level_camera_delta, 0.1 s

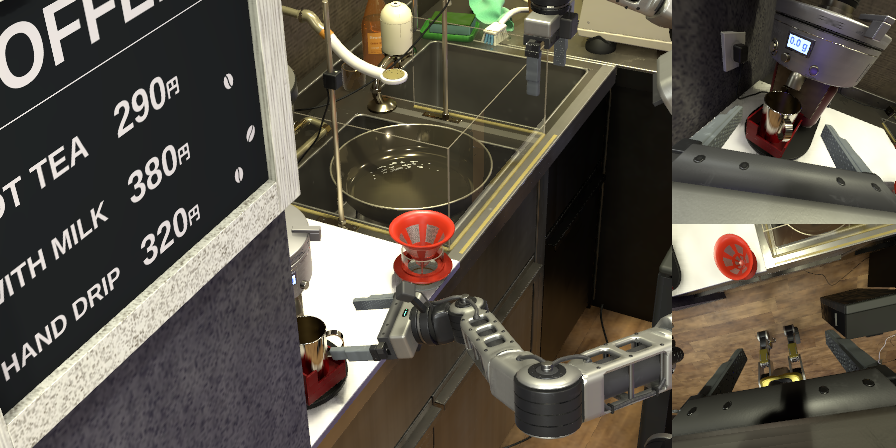R 304 903 1736, 0 100 0, 51 0 86, 110. L -54 1172 1404, -91 28 32, 32 -5 95, 110. Camera 1325, -4 57 82, 100 7 0

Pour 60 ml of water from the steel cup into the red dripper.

R500500500 L497505500496503504500
